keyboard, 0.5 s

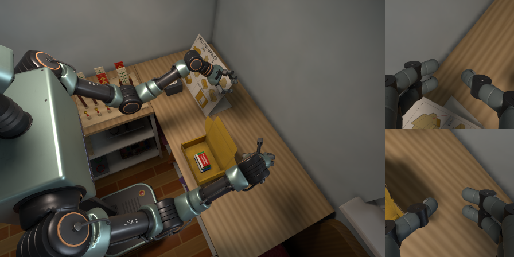R 294 760 320, 40 78 49, 92 -30 -27, 28, tips 0 -23 145, 12 22 146, -12 22 147. L 214 743 668, 79 61 1, -35 46 -82, 26, tips 0 22 146, 12 -21 146, -12 -21 146. Base. Camera 1082, 3 86 50, 100 -4 0

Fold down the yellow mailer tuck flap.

R> d1 f52 x1 L> d1 f51
